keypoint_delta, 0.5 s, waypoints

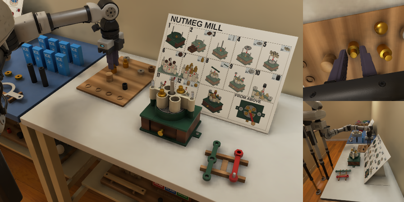R -159 597 1044, 0 100 0, 48 0 88, 23. Base. Camera 645, -1 60 80, 100 1 0

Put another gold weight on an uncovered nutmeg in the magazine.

R502490498511500521489500479 B500500500
